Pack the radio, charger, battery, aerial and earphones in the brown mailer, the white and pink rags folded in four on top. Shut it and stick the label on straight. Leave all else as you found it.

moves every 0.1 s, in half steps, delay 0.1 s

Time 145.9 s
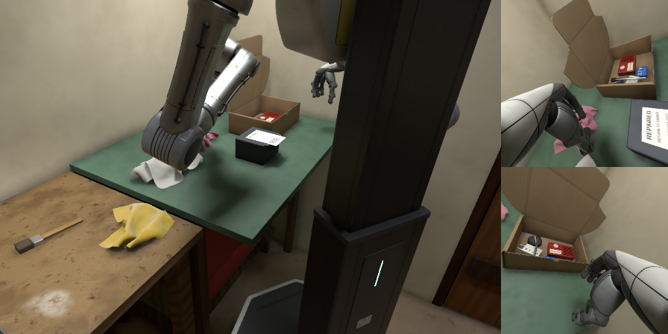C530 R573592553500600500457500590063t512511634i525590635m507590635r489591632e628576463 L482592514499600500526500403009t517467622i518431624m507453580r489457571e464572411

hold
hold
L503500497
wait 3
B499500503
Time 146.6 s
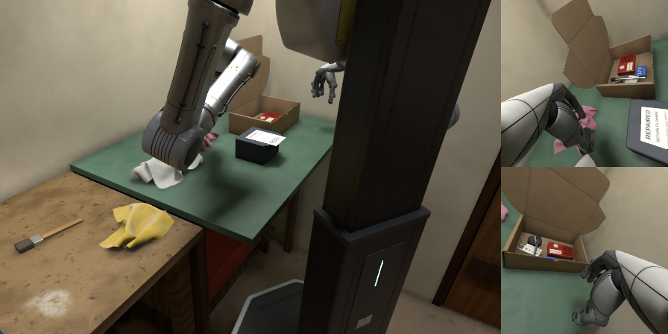C530 R573592553500600500457500590063t512511634i525590635m507590635r489591632e628576463 L482592514499600500526500403009t517467622i518431624m507453580r489457571e464572410

B496500512
B492499525
B489498537
B485497549
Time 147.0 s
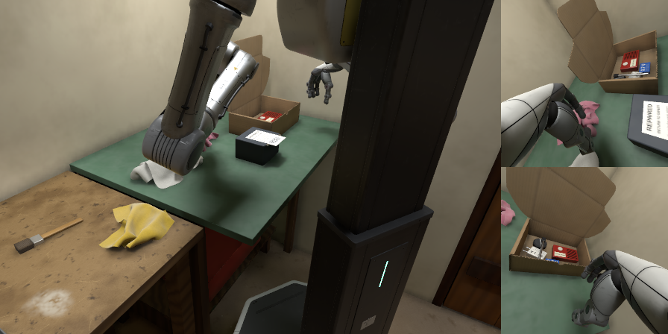C530 R565592551500600500451500587063t512511634i525590635m507590635r489591632e627576465 L478592505499600500533500406009t517467622i518431624m507453580r489457571e468572401

B482497559
L501498499500498500500 B480497566
B478496571
B477496573
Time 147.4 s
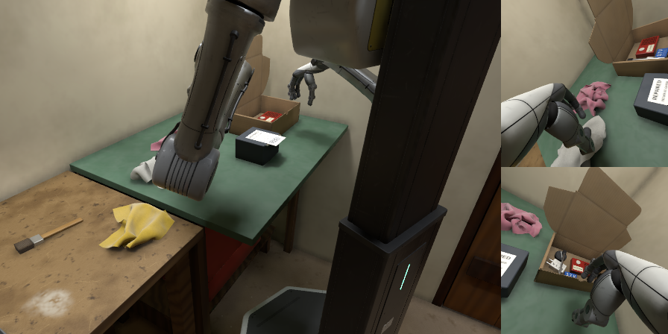C530 R546592542500600500434500576063t512511634i525590635m507590635r489591632e623576471 L469592481499600500551500414009t517467622i518431624m507453580r489457571e480572377

B477496574
B478496572
B479496567
B481497560
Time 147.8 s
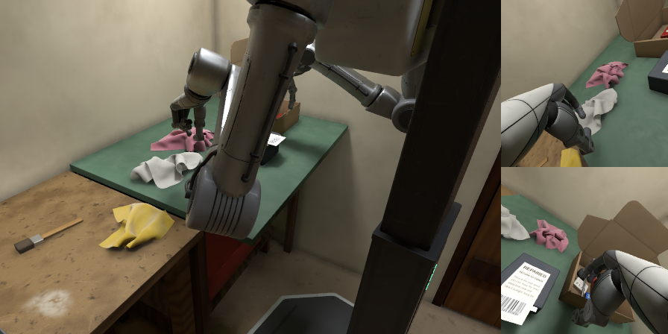C530 R528592528500600500420500560063t512511634i525590635m507590635r489591632e618576476 L466592452499600500569500427009t517467622i518431624m507453580r489457571e498572353

B484498552
B488498541
B492498528
B495499515
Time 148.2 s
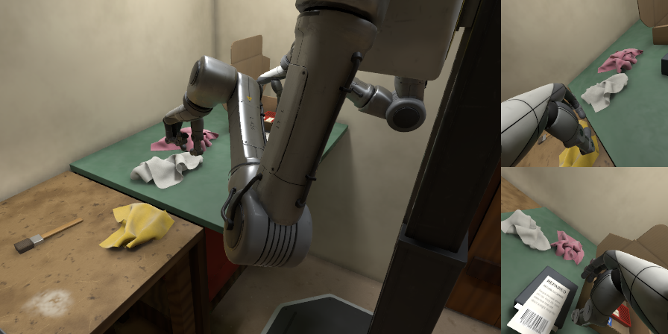C530 R518592519500600500413500549063t512511634i525590635m507590635r489591632e614576478 L466592435499600500578500437009t517467622i518431624m507453580r489457571e512572341

hold
hold
hold
hold
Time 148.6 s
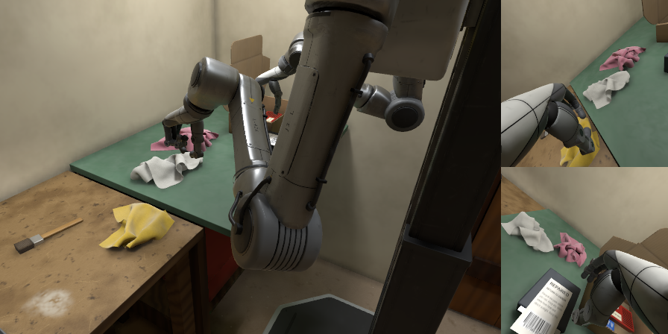C530 R517592518500600500412500548063t512511634i525590635m507590635r489591632e614576478 L467592434500600499578500438009t517467622i518431624m507453580r489457571e513572340

hold
Lt500501501i500499501
Lt498508507i498490508
Lt495523512i497474512
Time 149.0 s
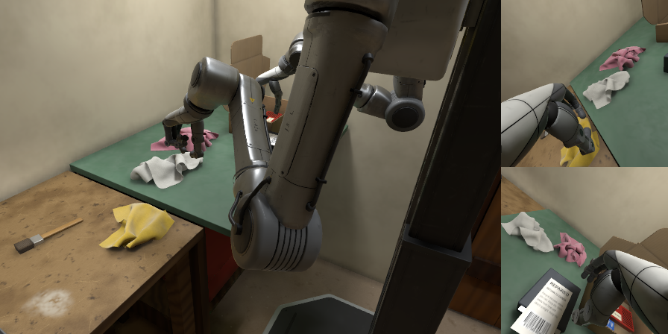C530 R517592518500600500412500548063t512511634i525590635m507590635r489591632e614576478 L467592434499600499578500438010t517468623i518430625m507453580r489457571e513572340

Lt493536510i498467509
Lt494533504i500472503
Li501484499
Li501491498
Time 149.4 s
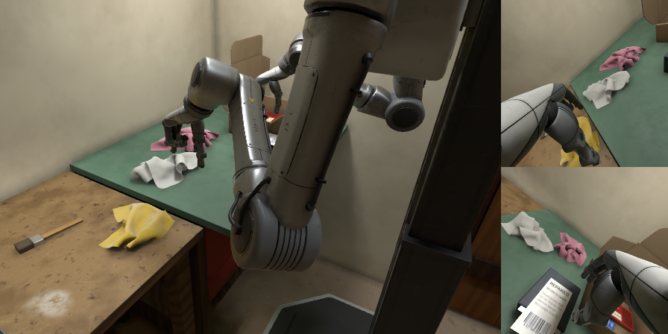C530 R517592518500600500412500548063t512511634i525590635m507590635r489591632e614576478 L467592434499600499578500437064t510504634i516393636m507453580r489457571e513572340

Lt499504499
hold
Li500496499
Rt500497501i499505501m499492497r500497499
Rt498490501i496512501m498476486r499478492
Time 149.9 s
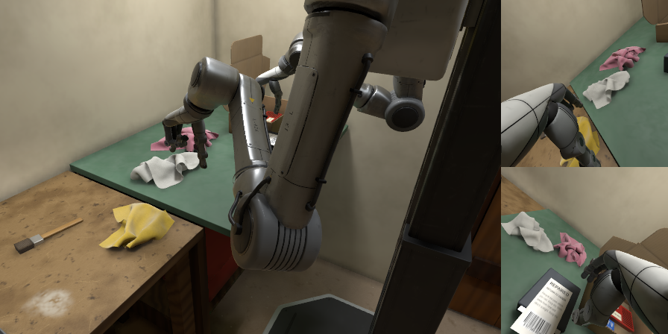C530 R517592518500600500412500548063t512511634i525590635m507590635r489591632e614576478 L467592434499600499578500437072t509510633i516390635m507453580r489457571e513572340

Rt497483500i494515500m499460463r499458472
Rt497482498i493513499m501467454r500459453
Rt498488498i495511498m502482462r501475453
Rr501492471
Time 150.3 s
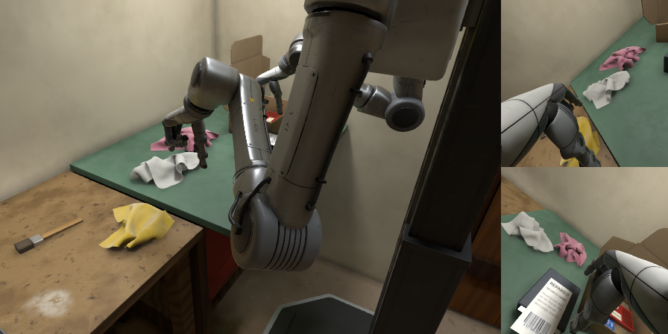C530 R517592518500600500412500548069t509493634i518608635m506549593r488546594e614576478 L467592434499600499578500438073t509510633i516388634m507453580r489457571e513572340

Rm500499492
Rr500500494
R499498499t501505501i500498501r500501495 L500500500t501495501i500502501
R493500496500498500500t502509501i500494501 L497502503t501491501i500506501
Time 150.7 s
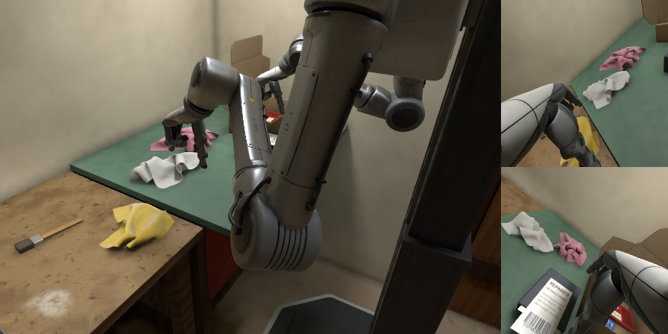C530 R517592518500600500412500548074t509490633i516612634m507547581r489542575e614576478 L467592434499600499578500438073t509510633i516388634m507453580r489457571e513572340

R486502492500496500500t502511501i500491501 L493504507500502500500t502489501i500509501
R476502487500496500500t502511500i500490500e487500521 L489506511500504500500t502489500i500510500
R466502483500494500500t502511500i500490500e483500528 L485508516500506500500t502489500i500510500
R460504481500492500500t502510500i500490500e478500531 L480512520500506500500t502489500i500510500
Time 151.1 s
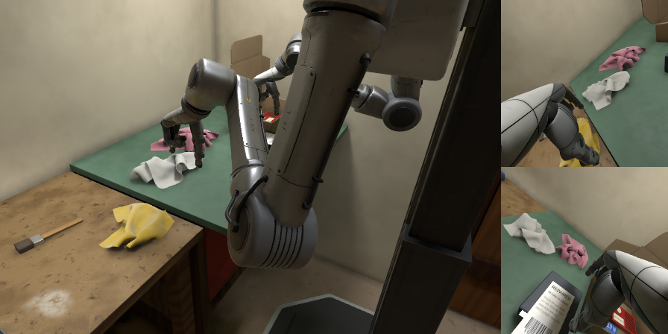C530 R513593516500600500411500546055t511503634i516601635m506547580r489543571e611576482 L464594436500600499577500436054t511497634i516399635m507453580r489457571e510572342

R456506479500492500500t502510500i500490500e472500523 L479514521501508501500t502489500i500510500
R455504481501490501500t502511500i500489500e465502513 L479514521501508501500t502489500i500511500
R455504478499490501500t502510500i500489500 L478512520501506499500t502490500i500511500
R456504476499492501500t502509500i500489500 L479514521501506499500t502491500i500511500
